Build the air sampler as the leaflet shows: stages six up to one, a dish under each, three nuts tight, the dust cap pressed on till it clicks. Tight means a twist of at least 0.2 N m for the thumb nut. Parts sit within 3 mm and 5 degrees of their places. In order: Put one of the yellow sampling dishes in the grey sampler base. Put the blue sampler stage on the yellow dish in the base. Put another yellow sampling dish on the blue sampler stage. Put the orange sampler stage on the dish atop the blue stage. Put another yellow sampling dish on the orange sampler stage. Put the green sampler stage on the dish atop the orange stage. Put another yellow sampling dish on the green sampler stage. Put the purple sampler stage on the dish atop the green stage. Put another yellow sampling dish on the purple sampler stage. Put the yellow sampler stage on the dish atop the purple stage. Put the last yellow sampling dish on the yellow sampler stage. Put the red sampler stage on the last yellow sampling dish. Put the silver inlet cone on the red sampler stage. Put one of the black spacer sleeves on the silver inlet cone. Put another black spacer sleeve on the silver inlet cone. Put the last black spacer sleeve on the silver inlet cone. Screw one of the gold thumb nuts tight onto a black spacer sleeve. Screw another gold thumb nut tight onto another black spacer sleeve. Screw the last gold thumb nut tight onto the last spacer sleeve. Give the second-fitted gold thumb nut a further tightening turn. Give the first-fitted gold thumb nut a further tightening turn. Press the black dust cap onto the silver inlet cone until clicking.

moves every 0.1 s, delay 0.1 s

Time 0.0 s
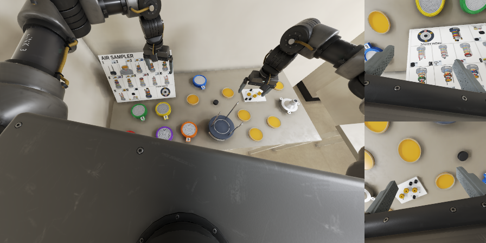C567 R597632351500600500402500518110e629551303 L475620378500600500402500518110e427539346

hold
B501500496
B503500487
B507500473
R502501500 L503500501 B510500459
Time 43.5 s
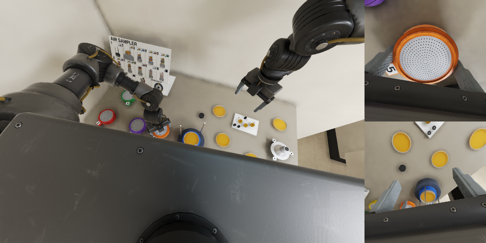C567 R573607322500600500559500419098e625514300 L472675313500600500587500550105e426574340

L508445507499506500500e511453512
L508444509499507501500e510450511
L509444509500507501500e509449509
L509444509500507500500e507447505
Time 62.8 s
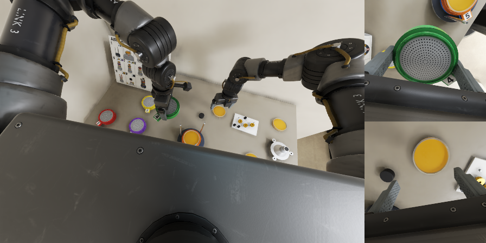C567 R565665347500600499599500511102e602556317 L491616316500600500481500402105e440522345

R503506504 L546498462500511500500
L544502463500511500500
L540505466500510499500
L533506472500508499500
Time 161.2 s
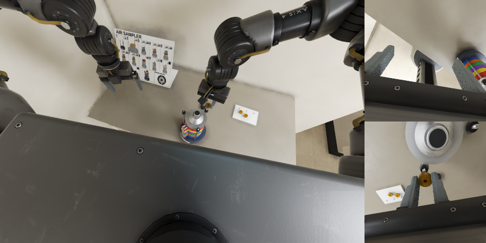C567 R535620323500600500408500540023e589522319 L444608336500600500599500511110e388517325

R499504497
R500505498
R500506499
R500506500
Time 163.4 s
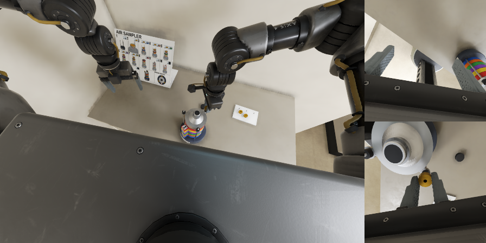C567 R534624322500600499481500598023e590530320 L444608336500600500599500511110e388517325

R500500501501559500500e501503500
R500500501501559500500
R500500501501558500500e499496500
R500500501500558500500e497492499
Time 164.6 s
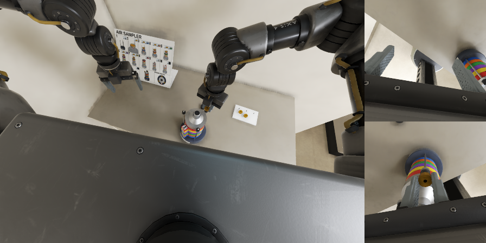C567 R535624322500600500575500434023e590529320 L444608336500600500599500511110e388517325

R500500500500559500500e497492499
R500500500500559500500
R500500500500559500500
R500500500500559500500e502505501
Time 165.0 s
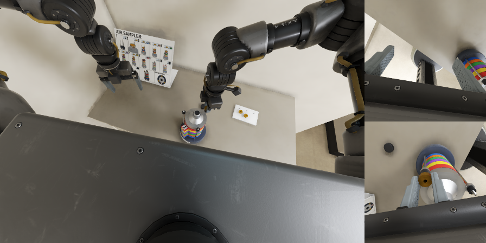C567 R535624322500600500506500400023e589528320 L444607336500600500599500511110e388517325

R500500500500559500500e497494500
R500500500500559500500
R500500500500558499500
R500500500500555500514e500504500
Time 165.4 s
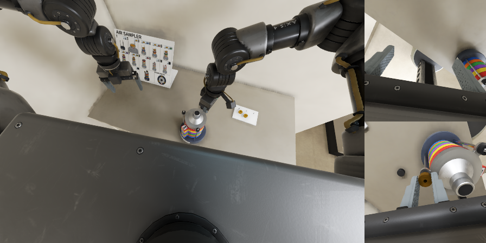C567 R534624322500600500433500426023e589528320 L444608336500600500599500511110e388517325

R500500500500537500513
hold
R500500500500503500500
R500500500500496500500
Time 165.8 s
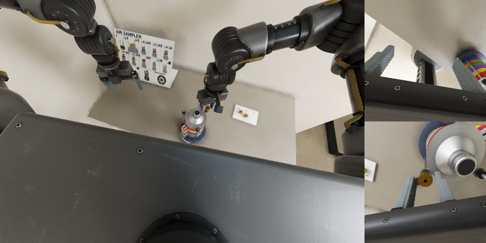C567 R535624322500600500405500470036e589529320 L444608336500600500599500511110e388517325

R500500500500477500500
R500500500500455500500
R500500500500442500500
R500500500500439500500e496491500
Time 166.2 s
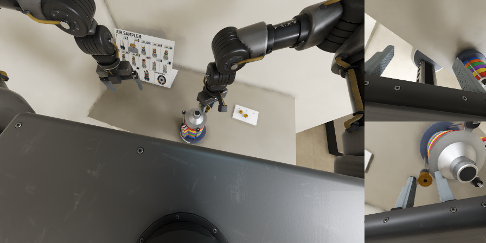C567 R535624322500600500417500444036e589529320 L444608336500600500599500511110e388517325

R500500500500438500500
R500500500500438500500
R500501500500439500500
R500500500500439500500e496491499
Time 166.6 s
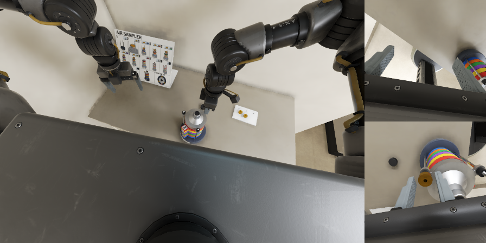C567 R535625322500600500486500401036e588527320 L444609336500600500599500511110e388517325

R500500500500438500500
R501500499500439500500
R500500499500439500500e496489498
R500500500500439500500
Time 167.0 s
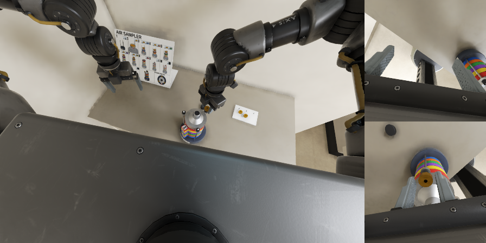C567 R534625322500600500564500423036e586523320 L444608336500600500599500511110e388517325

R500499500500439500500
R500499500500439500500
R500500500500439500500e495491499
R500501500499438500500
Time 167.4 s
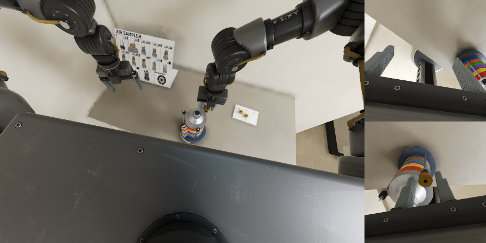C567 R535624322500600500600500495036e584519319 L444608336500600500599500511110e388517325

R500500500499438500500
R500500500500439500500e495491498
R500500500500439501500
R500500500500439501500
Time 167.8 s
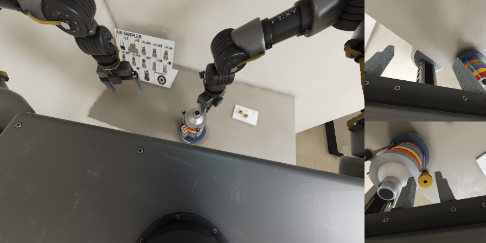C567 R534625322501600500570500571036e582516319 L444608336500600500599500511110e388517325

R500500499500439500500e493490498
R501500499500439500500
R500500499500439500500
R500500500500439500500e493491498
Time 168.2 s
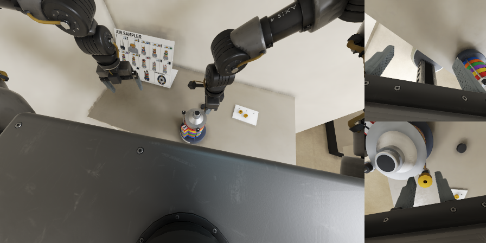C567 R534625322500600500495500600036e579513318 L444608336500600500599500511110e388517325

R500500500500439500500
R500500500499439500500e500500500
R500500500499439500500
R501500500500443500500
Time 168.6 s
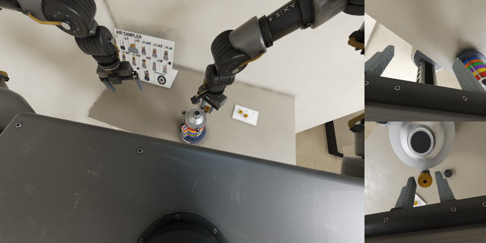C567 R534625322500600500422500563036e577511317 L444608336500600500599500511110e388517325

R501500500500461500500
hold
hold
hold
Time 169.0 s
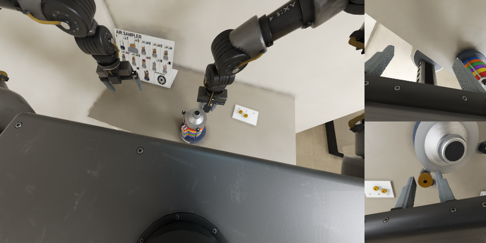C567 R534625322500600500401500513036e577510317 L444608336500600500599500511110e388517325

hold
R501500500500500500464
hold
hold
hold
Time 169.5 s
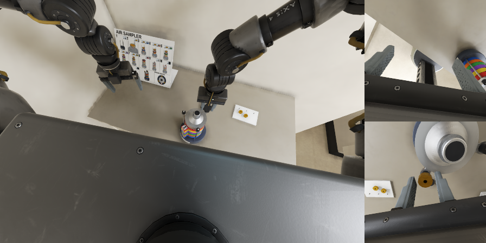C567 R535625322500600499401500513035e577510317 L444608336500600500599500511110e388517325

hold
hold
R500500500500512500500
R500500500500534500500
